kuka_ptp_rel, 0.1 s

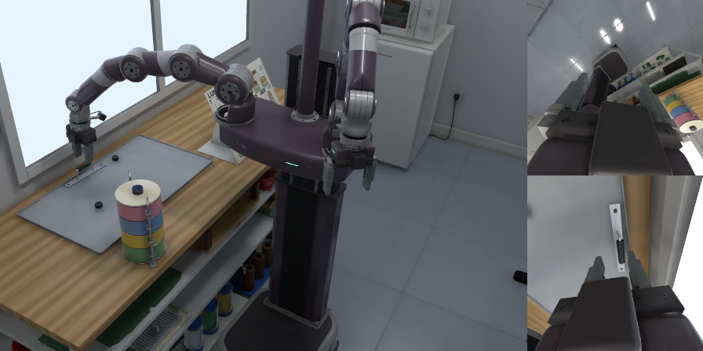R joints 71 71 16 46 -2 43 -71, 235 -714 101, 1 -8 -100, 2 -100 8, 44. L joints 25 -18 24 125 0 49 20, 269 281 388, 1 0 -100, 71 -71 1, 94. Torso joints 882. Base. Camera 1352 652 1174, -72 -41 -56, -51 86 4

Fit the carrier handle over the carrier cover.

R: PTP_REL {A1 0.32, A2 1.76, A3 -1.08, A4 -1.67, A5 0.08, A6 0.91, A7 0.23}
